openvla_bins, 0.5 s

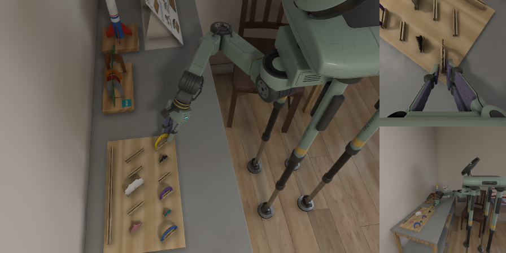R -84 33 1198, -35 76 55, -66 -62 42, 15. Base. Camera 1065, -2 -55 -84

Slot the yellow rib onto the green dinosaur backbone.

128 128 128 128 128 128 0 128 128 128
